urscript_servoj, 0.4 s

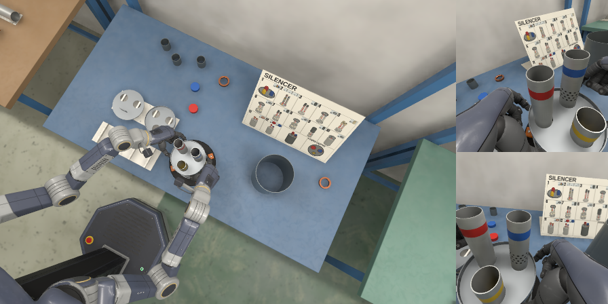R joints 62 38 -53 89 49 -67 23, 569 -296 157, 14 50 -86, 96 -27 0, 52, tips 10 1 124, 13 91 125, 6 44 69, -10 41 61, -21 40 55. L joints -32 50 6 54 12 -62 19, 600 -176 157, -13 -46 -88, -96 27 1, 48, tips 12 -4 125, 13 -90 125, 6 -45 63, -10 -43 57, -22 -42 51. Torso joints 588. Base. Camera 493 -451 1260, 16 8 -98, 46 -89 1
servoj([1.0759, 0.6715, -0.9239, 1.5469, 0.8531, -1.1695, 0.4026]) # right
rq_move(118) # right
set_thumb([0.010, 0.001, 0.124]) # right
set_index([0.013, 0.091, 0.125]) # right
set_middle([0.006, 0.044, 0.069]) # right
set_ring([-0.010, 0.041, 0.061]) # right
set_little([-0.021, 0.040, 0.055]) # right
servoj([-0.5588, 0.8759, 0.1038, 0.9462, 0.2130, -1.0794, 0.3323]) # left
rq_move(126) # left
set_thumb([0.012, -0.004, 0.125]) # left
set_index([0.013, -0.090, 0.125]) # left
set_middle([0.006, -0.045, 0.063]) # left
set_ring([-0.010, -0.043, 0.057]) # left
set_little([-0.022, -0.042, 0.051]) # left
set_torso([0.588])
set_base([0.000, 0.000, 0.0000])

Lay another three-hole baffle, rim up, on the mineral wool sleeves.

servoj([1.0912, 0.6300, -0.9574, 1.5185, 0.8458, -1.1107, 0.3663]) # right
rq_move(161) # right
set_thumb([0.017, 0.014, 0.125]) # right
set_index([0.015, 0.081, 0.126]) # right
set_middle([0.006, 0.044, 0.066]) # right
set_ring([-0.010, 0.042, 0.059]) # right
set_little([-0.021, 0.041, 0.053]) # right
servoj([-0.5645, 0.8495, 0.1050, 0.9107, 0.2283, -1.0164, 0.3147]) # left
rq_move(163) # left
set_thumb([0.017, -0.008, 0.126]) # left
set_index([0.015, -0.084, 0.126]) # left
set_ring([-0.010, -0.043, 0.056]) # left
set_little([-0.021, -0.042, 0.051]) # left
